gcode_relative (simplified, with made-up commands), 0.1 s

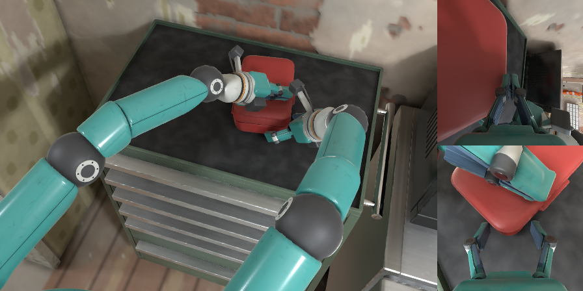R 699 -227 22, 38 55 -75, 82 -57 0, 78. L 739 -211 95, 59 -61 -53, 8 -61 79, 2. Camera 63 -279 828, 54 19 -82, 31 -95 -1

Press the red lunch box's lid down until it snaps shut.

T1 G91 G1 X-6.4 Y-9.4 Z9.1 A0.0 B0.0 C0.0 S95.0
T2 G91 G1 X-3.0 Y1.6 Z14.4 A0.0 B0.0 C0.0 S38.4
